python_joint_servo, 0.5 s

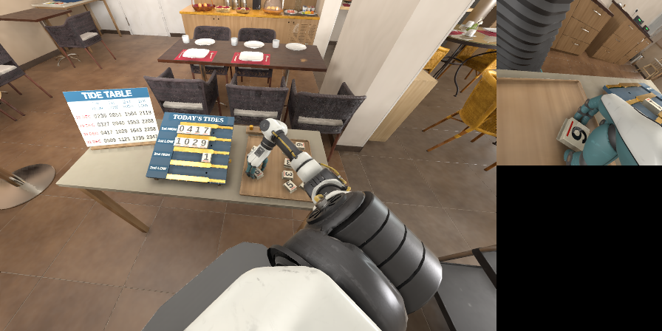R joints 17 42 79 78 -99 -90, 398 -405 21, 0 1 -100, 3 100 1, 49, tips 15 15 124, 24 79 126, 7 79 125, -10 40 66, -21 39 59. Torso joints 359. Base. Head -40 50. Camera 64 -55 674, 47 -41 -78, -64 -77 2
arm.servo_j([0.298, 0.728, 1.386, 1.358, -1.732, -1.565])
arm.gripper.move(0.049)
arm.move_thumb(0.015, 0.015, 0.124)
arm.move_index(0.024, 0.079, 0.126)
arm.move_middle(0.007, 0.079, 0.125)
arm.move_ring(-0.010, 0.040, 0.066)
arm.move_little(-0.021, 0.039, 0.059)
torso.move(0.359)
base.move(0.000, 0.000, 0.000)
head.move(-0.698, 0.872)

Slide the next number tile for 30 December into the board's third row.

arm.servo_j([0.295, 0.730, 1.383, 1.358, -1.728, -1.571])
arm.gripper.move(0.040)
arm.move_thumb(0.015, 0.020, 0.124)
arm.move_index(0.024, 0.074, 0.126)
arm.move_middle(0.007, 0.074, 0.125)
head.move(-0.695, 0.870)
